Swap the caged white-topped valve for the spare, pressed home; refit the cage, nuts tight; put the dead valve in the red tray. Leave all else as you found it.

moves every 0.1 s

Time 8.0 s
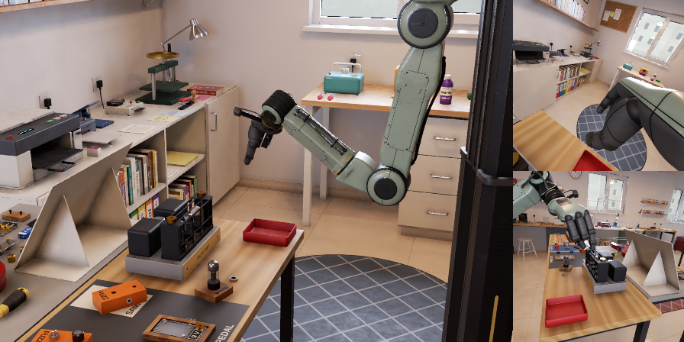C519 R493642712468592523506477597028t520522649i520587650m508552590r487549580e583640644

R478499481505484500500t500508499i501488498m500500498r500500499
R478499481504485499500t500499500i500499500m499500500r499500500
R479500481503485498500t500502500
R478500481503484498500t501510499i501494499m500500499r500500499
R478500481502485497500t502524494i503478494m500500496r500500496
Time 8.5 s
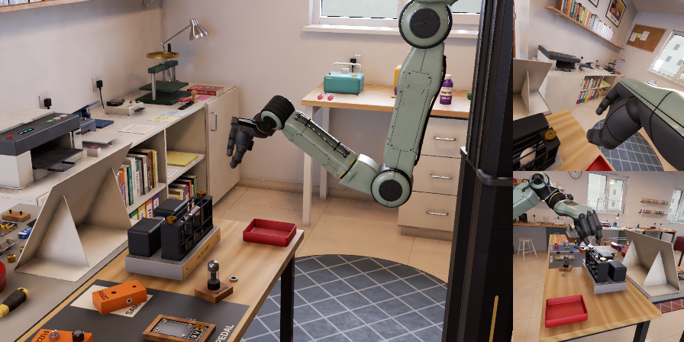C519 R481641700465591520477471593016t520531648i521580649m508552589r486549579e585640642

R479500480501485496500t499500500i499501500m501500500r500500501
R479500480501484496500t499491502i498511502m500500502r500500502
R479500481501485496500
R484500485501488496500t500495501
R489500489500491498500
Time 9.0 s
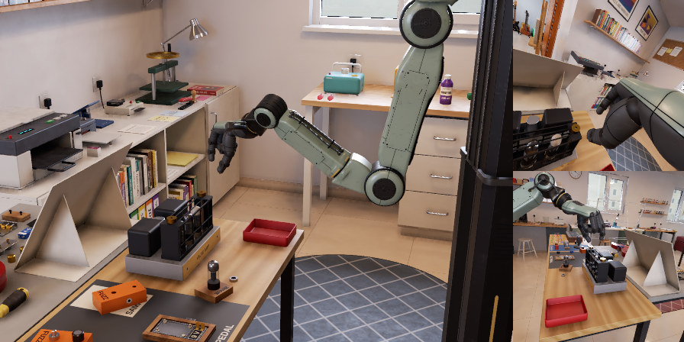C519 R471642690468594514452471583023t519527649i520585650m508552590r486549580e581640642

R494500495499495499500
R499500499
hold
hold
R497504502499500498500
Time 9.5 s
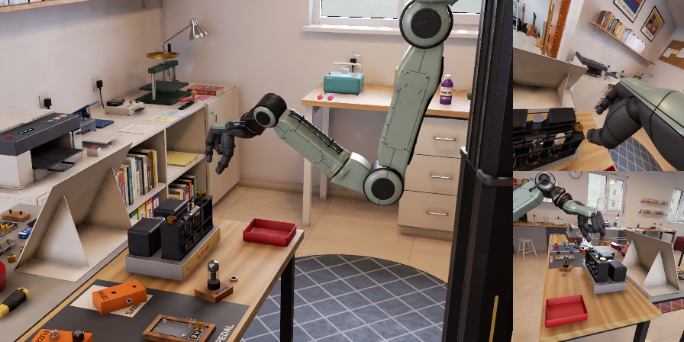C519 R470642689469594512449473582023t520527649i520585650m508552590r486549580e580640643

R493510503498500495500
R488516505496500491500
R485520507495500488500
R484522509495500487500
R484523508495500487500
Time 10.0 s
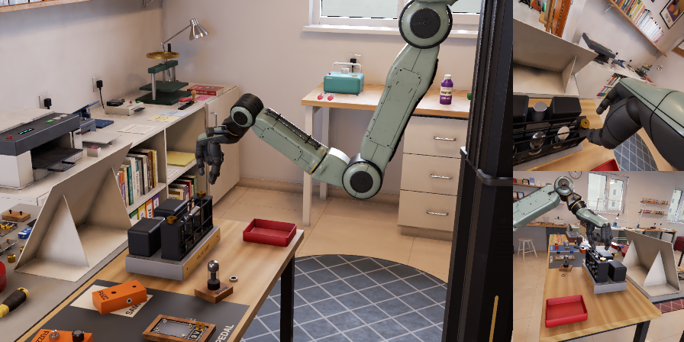C519 R464653693488599505445490583023t520527649i520585650m508552590r486549580e568636646

R487521506495500489500
R491518505496500492500
R494515503498500495500
R497514501
R499512500500500499500
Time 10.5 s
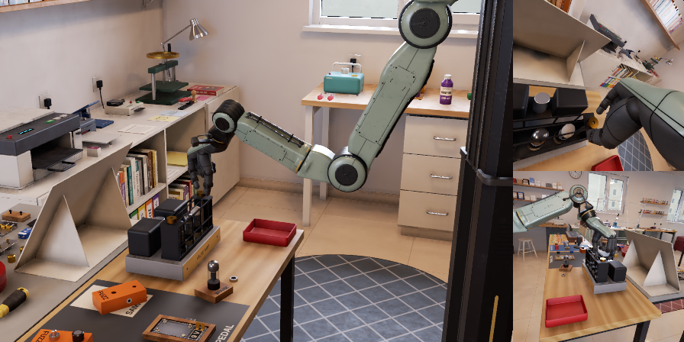C519 R460662694500600500445500583023t520527649i520585650m508552590r486549580e559633649

R500511500
R500506500
hold
hold
Rt500504500i500499500
Rt500507500i500496500
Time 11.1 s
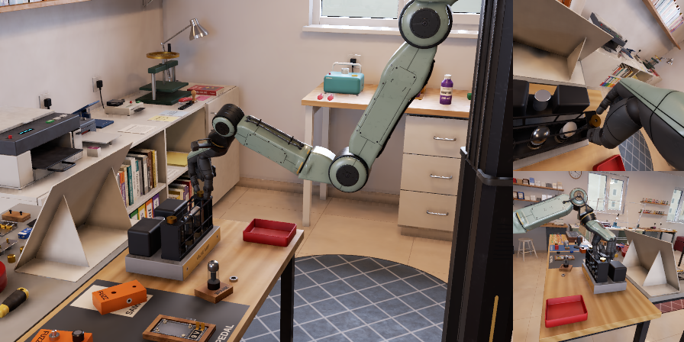C519 R460664694500600500445500583022t520528649i520585650m508552590r486549580e559633649

hold
Rt500505500i501496500
Rt500504500i501496500
Rt500504500i501496500
Rt500499500i500496500
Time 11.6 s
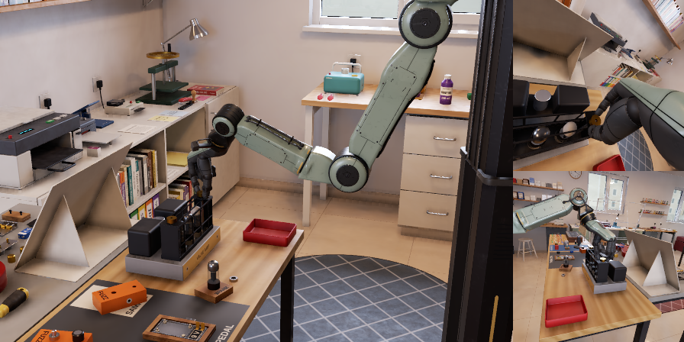C519 R460664694500600500445500583012t520535649i521579650m508552589r486549580e559633649

Ri500496500
Rt500502499i499500500
Rt501513497i501491497m500500498r500500498
Rt502523493i503481493m500500496r500500496
Rt502529490i504475490
Ri504475491m500500496r500500496
Rm500500496r500500497
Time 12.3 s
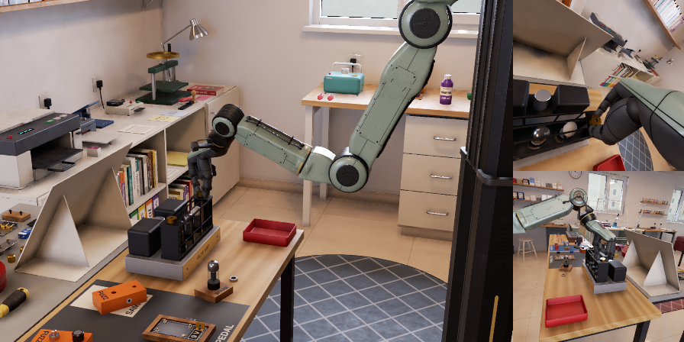C519 R460664694500600500445500583008t519537648i521576649m508552585r486549575e559633649

Rm500500496r500500497
Rm500500496r500501497
hold
Rm500500496r500501497
hold
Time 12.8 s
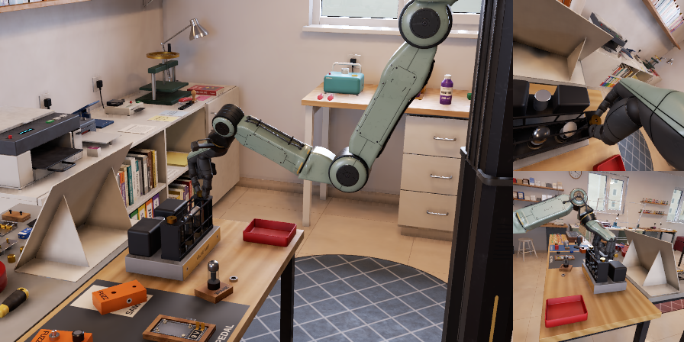C519 R460664694500600500445500583008t519537648i521576649m508553579r486550571e559633649

Rt504527490m500501497r500501497
hold
R500499501
hold
hold
R499499501500485500500
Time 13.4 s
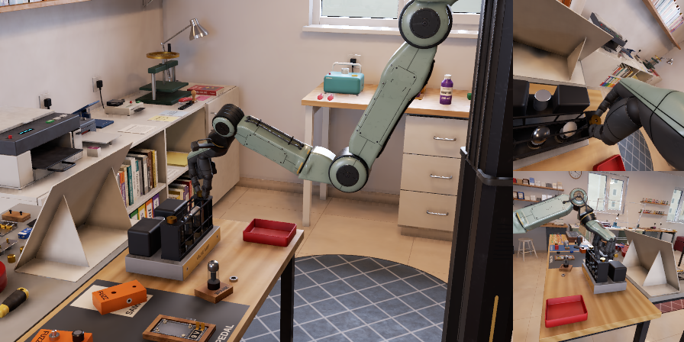C519 R460664694500600500445500583008t519537648i521576649m508554576r486551568e559633649

R499499501500470500500
R500499501500466501500
R500499500500466501500
R500499500500466501500
R500499500499466500500
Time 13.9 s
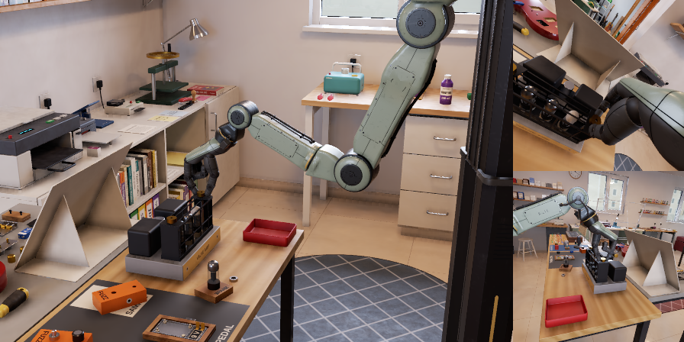C519 R460664694500600501407500537008t520537648i521576649m508554576r486551568e564634653

R500499500499465500500
R500499500499465500500
R500499500499465500500
R500499500500466500500
R500499500500479501500
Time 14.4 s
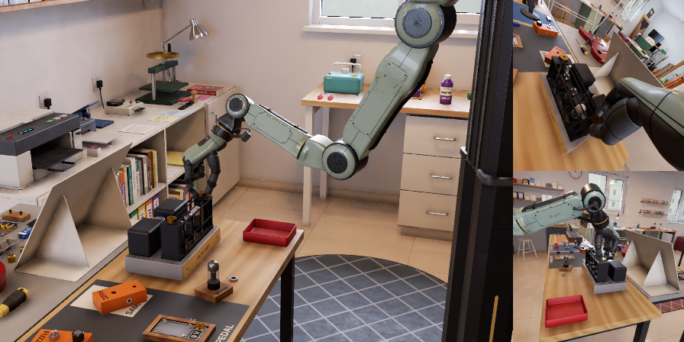C519 R460664694500600501405500468008t520537648i521576649m508554576r486551568e558630663

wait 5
R500499499
hold
hold
Rt501514496i502487496
Rt501500500i500499500
Rt500499500i500501500
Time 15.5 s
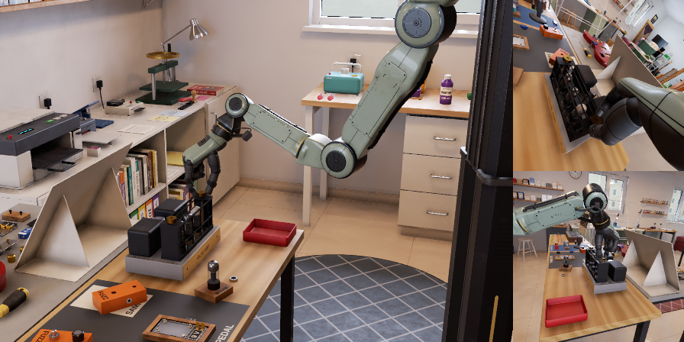C519 R460664694499600500406500467011t519535649i521578650m508554576r486551568e557629664

hold
Rt500500499i500501500
hold
Rt500496500i499505500m500500501r500500501
Rt500491500i499508500m500499506r500498505
Rm500498509r500499506
Rt500495500i499503500m500499509r500499507
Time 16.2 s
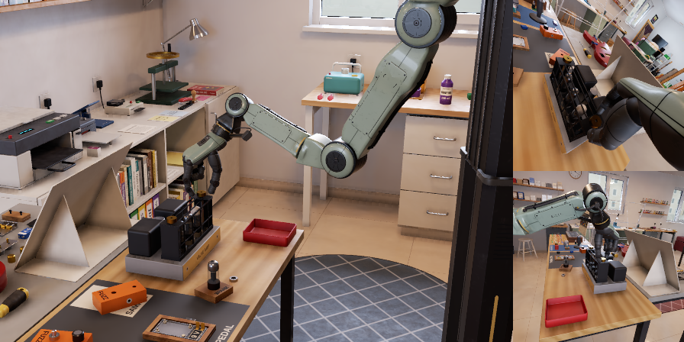C519 R460664694499600500406500467023t519526648i520586650m508552584r486549573e557629664

Rm500500506r500499506
Rt500500501i500499500r500499505
R503500501m500501502
R508499503m500501502
R512498500r500500501
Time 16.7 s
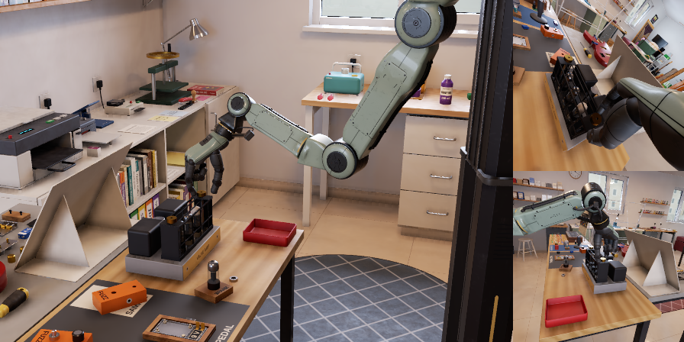C519 R462664695499600500406499467024t519526649i519587650m508553589r486548579e558630664

R515498494
R517500492
R520500498i501493500
R520500508i501490499
R515500519500500499500i500488499
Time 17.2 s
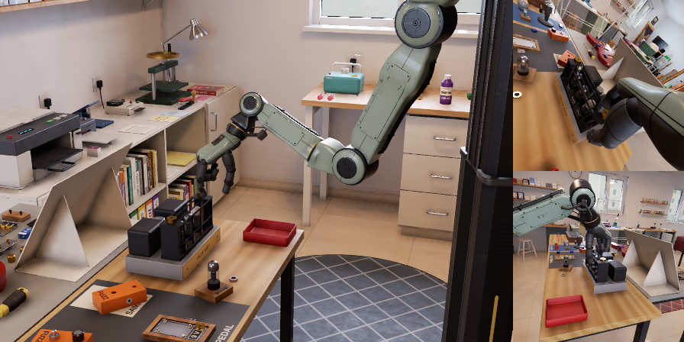C519 R471663693499600500406499465025t519526649i521589651m508553589r486548580e564633662

R504501526i499489498
R490501526i498495499
R481501514i499501500
R477499499i499504501
R482498487
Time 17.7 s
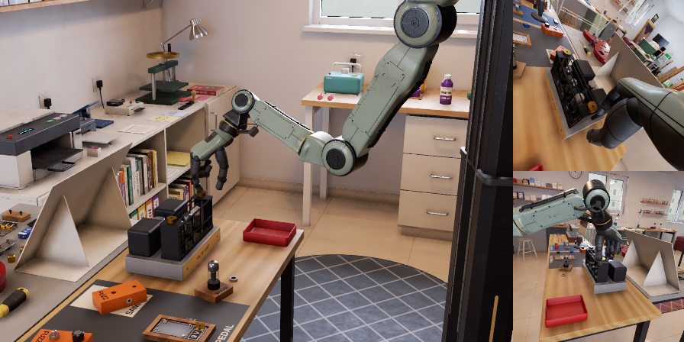C519 R464663701500600500406500466023t519526649i520584650m508553589r486548580e558629667

R493499481
R503500479i500502500
R511501481
R517501488i501495499
R521500497i501492499
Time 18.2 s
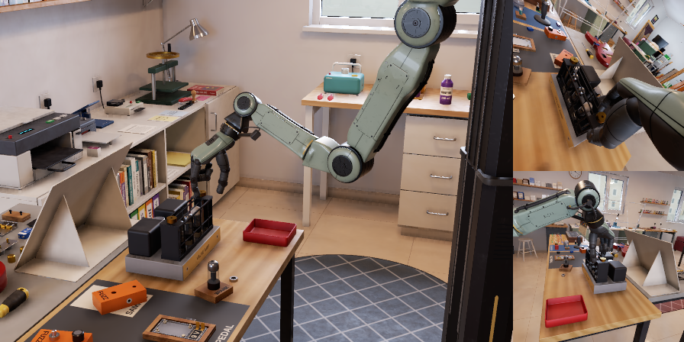C519 R467663692500600500406500466028t519526649i519594651m508553589r486548580e561632662

R520500508i501490499
R514500519i500488499
R504501526i499489498
R491501527
R483501515i499502500
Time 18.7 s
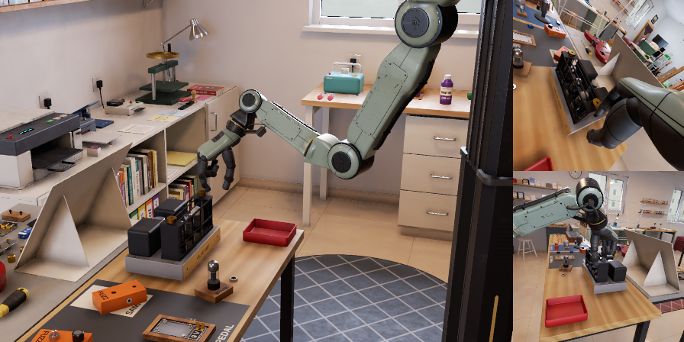C519 R469663702500600500406500466021t519526649i520580649m508553589r486548580e562631666

R478500499i499504501
R482499486i499504501
R493498480
R503499480i500502500
R511500482
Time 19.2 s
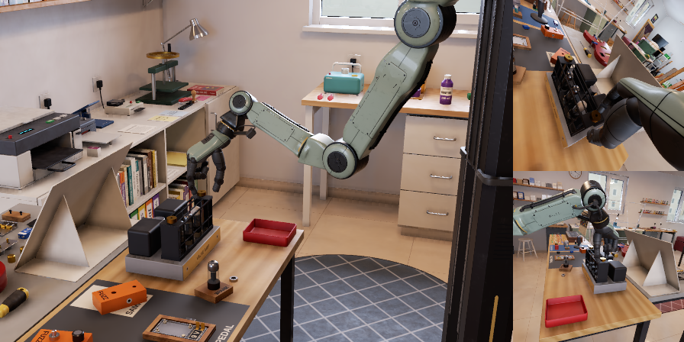C519 R463663695500600500406500467026t519526649i519591650m508553589r486548580e558630665

R517501488i501495500
R521501496i501493499
R520501507i501490499
R515501519i500488499
R505500526i499489499
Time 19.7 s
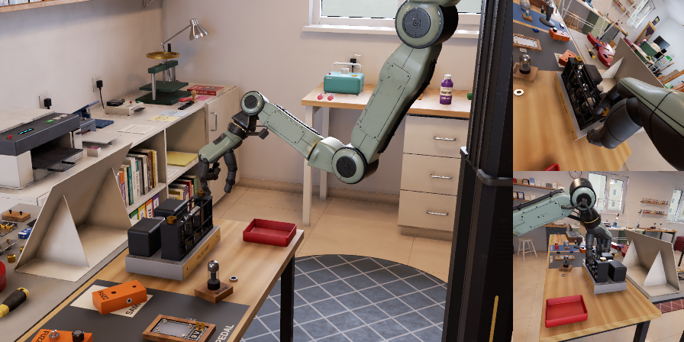C519 R472663696500600500406500465022t519526649i521582650m508553589r486548580e564633663

R492500528i498495499
R483501516i499502500
R478500499i499504500
R482499486i499504501
R493499480
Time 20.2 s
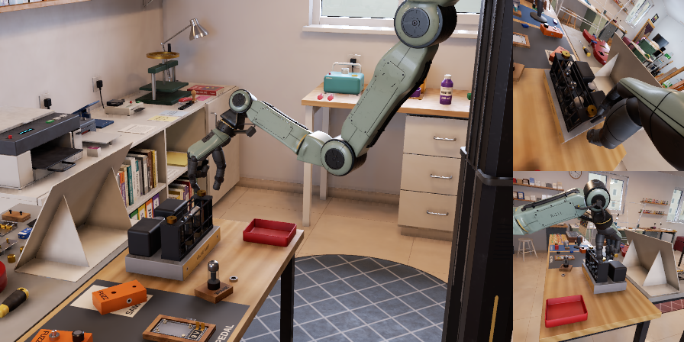C519 R462663699500600500406500466024t519526649i519585650m508553589r486548580e557629667

R504500480i500502500
R511501482
R517501488i501495499
R521500496i501492499
R520500507i501490499
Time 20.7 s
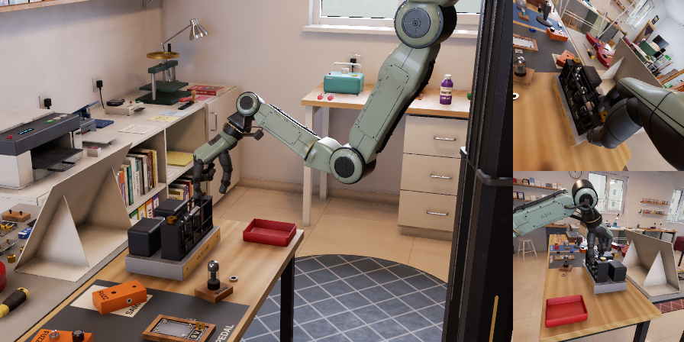C519 R468663692500600500406500466028t519526649i520593651m508553589r486548580e563632662

R515500519i500488499
R506500526i499489498
R492500528
R482501516i499502500
R478500499i499505501
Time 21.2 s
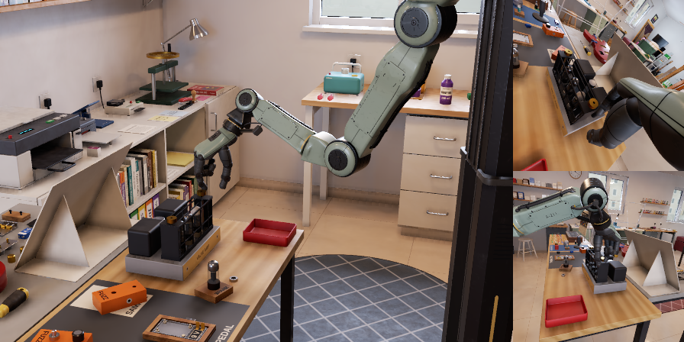C519 R466663703500600499406500466022t519526649i520582649m508553589r486548580e560630667

R483499486
R493499480
R503500480i500501500
R511501482
R517501488
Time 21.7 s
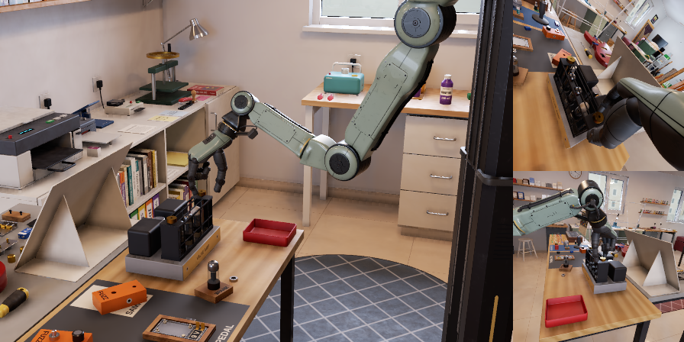C519 R465663693500600500406500466027t519526649i519592650m508553589r486548580e560631663

R521501496i501493500
R521501507i501490499
R516500519i500488499
R505500526i499488498
R491500528i498494499
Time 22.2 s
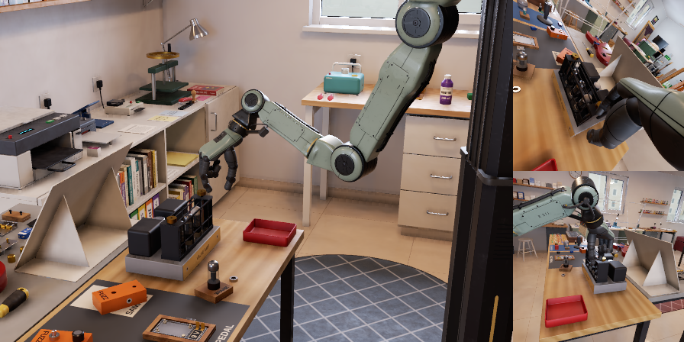C519 R471662698499600500406499466022t519526649i520582650m508553589r486548580e563632664

R482501515i499501500
R478500498i499504501
R482499486i499505501
R492499481
R496500481i500502500
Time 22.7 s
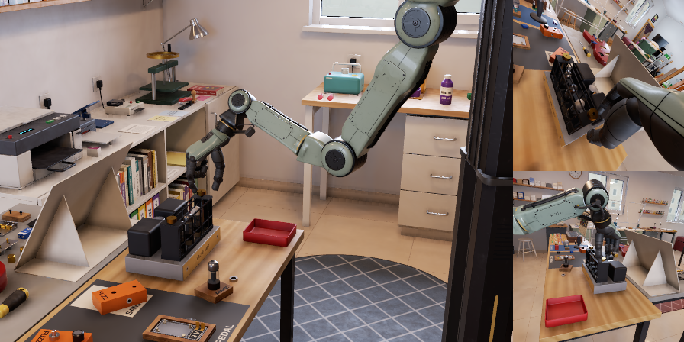C519 R462663697500600500406500467025t519526649i519588651m508553589r486548580e557629666

R493501487
R492500493
hold
hold
hold
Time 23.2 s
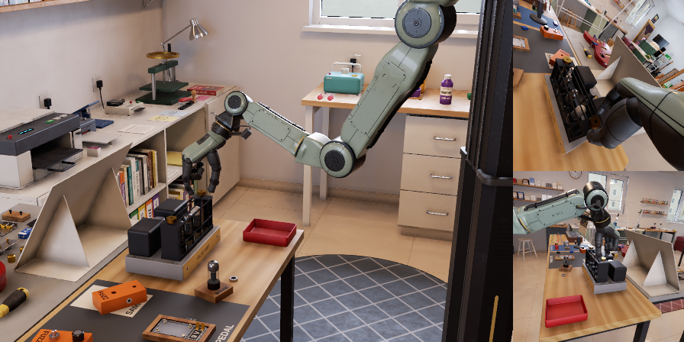C519 R460663694500600500406500466024t519526649i520586650m508553589r486548580e556629664

hold
R500500500
hold
hold
R500500501
hold
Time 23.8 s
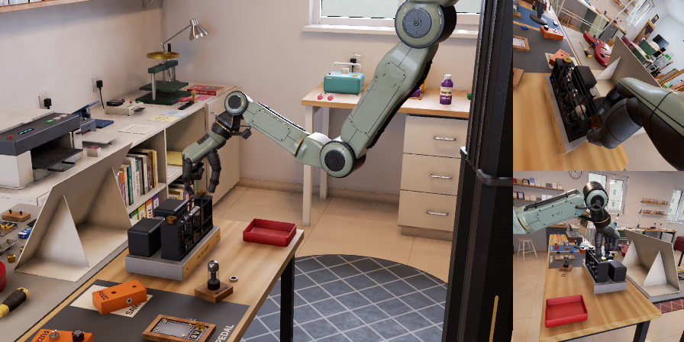C519 R460663694500600500406500466024t519526649i520586650m508553589r486548580e556629665

hold
hold
R505500501
R511500502
R515500498
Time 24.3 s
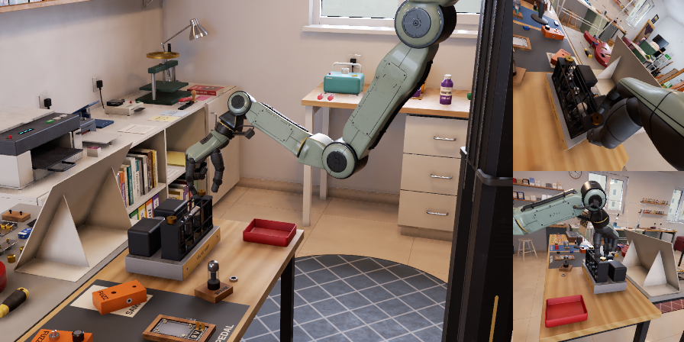C519 R463663695500600500406500466025t519526649i519588650m508553589r486548580e558630664

R516500493i500499500
R519501494
R521501502i501491499
R518501513i500488499
R511500523i499487498
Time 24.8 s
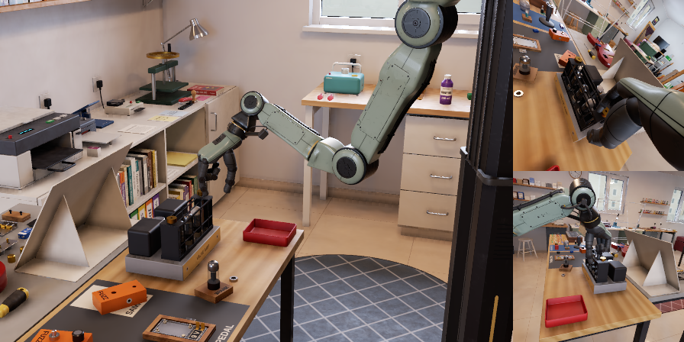C519 R472663694500600500406500465025t519526649i522587651m508553589r486548580e564633662

R497500528i498489498
R485501524i499497499
R478501507i499503501
R478499491i499505501
R487499482
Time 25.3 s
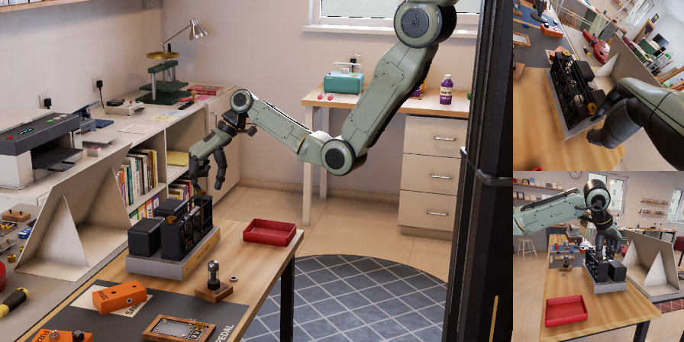C519 R463663700500600500406500466023t519526649i520584650m508553589r486548580e558629667

R498499480
R507501481
R514501485
R519501493i501494499
R521500503i501492499
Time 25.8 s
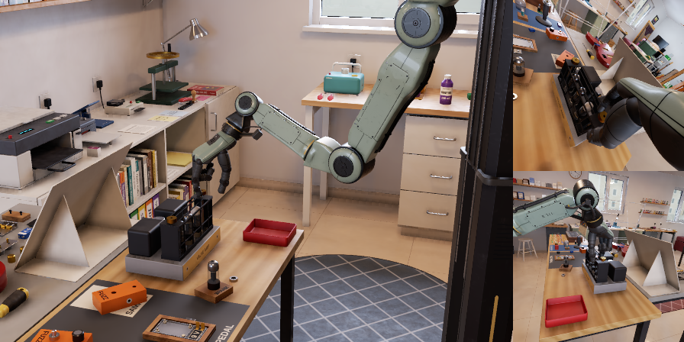C519 R468663692500600500406500466026t519526649i520590650m508553589r486548580e562632662

R517500514i500490499
R510501523i499493499
R497501525
R486501519i499502500
R479500505i499503501
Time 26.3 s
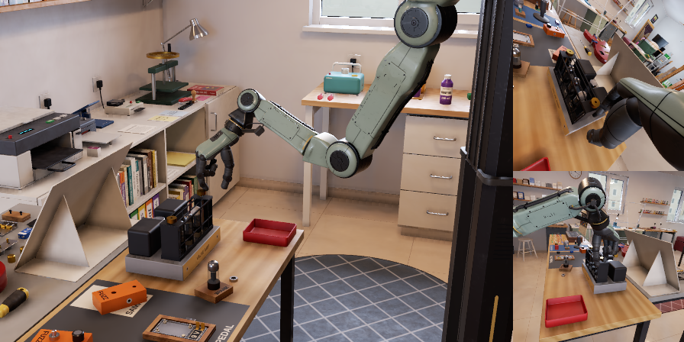C519 R469663702500600500406500466022t519526649i520583649m508553589r486548580e561630667

R479499492
R486499484i500502500
R494500481
R495502485
R492502491
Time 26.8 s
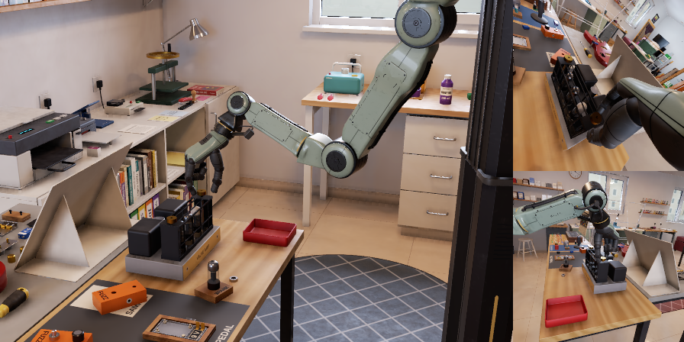C519 R461663695500600500406500466024t519526649i520586650m508553589r486548580e557629665

R493501497
R497500500
hold
Rt500503500i500499500
Rt500506500i500496500
